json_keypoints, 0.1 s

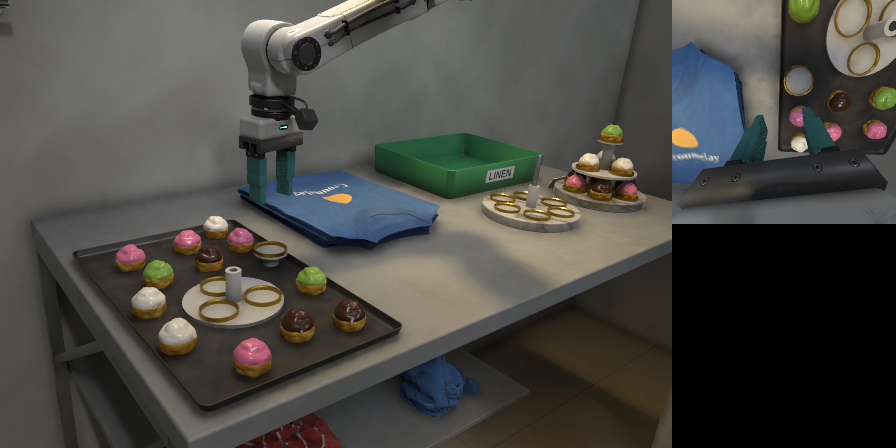R 830 65 113, 0 0 -100, 0 100 0, 51. Base. Camera 196 718 410, 57 -74 -36, -78 -62 5
{"arm": {"points": [830.5, 65.0, 232.6, 829.8, 29.8, 112.5, 830.0, 100.3, 112.6]}, "base": [0.0, 0.0, 0.000]}

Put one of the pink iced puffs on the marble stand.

{"arm": {"points": [865.7, 87.4, 203.9, 865.9, 52.2, 83.9, 866.0, 122.8, 84.0]}, "base": [0.1, -0.2, 0.000]}
